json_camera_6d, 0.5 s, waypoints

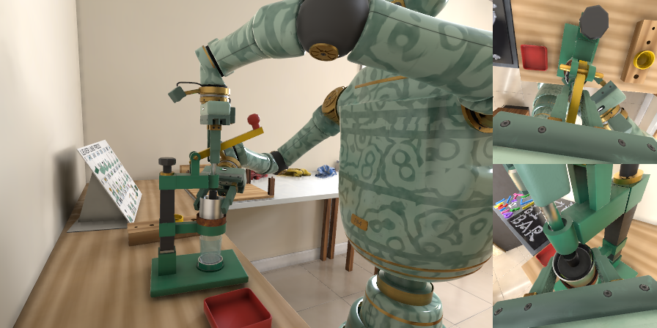R -81 97 625, -23 60 -77, -97 -7 23, 57. L -75 -15 611, -3 99 14, -30 -15 94, 21. Base. Camera 1141, 3 -99 -15
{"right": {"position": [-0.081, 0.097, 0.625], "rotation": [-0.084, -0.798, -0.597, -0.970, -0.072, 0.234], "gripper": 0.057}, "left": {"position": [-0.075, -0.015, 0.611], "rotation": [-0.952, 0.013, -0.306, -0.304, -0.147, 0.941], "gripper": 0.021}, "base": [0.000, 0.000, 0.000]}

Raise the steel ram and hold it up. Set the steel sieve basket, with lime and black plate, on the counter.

{"right": {"position": [-0.079, 0.086, 0.631], "rotation": [-0.027, -0.922, -0.385, -0.971, -0.068, 0.231], "gripper": 0.047}, "left": {"position": [-0.075, -0.016, 0.611], "rotation": [-0.952, 0.013, -0.306, -0.304, -0.147, 0.941], "gripper": 0.000}, "base": [0.000, 0.000, 0.000]}
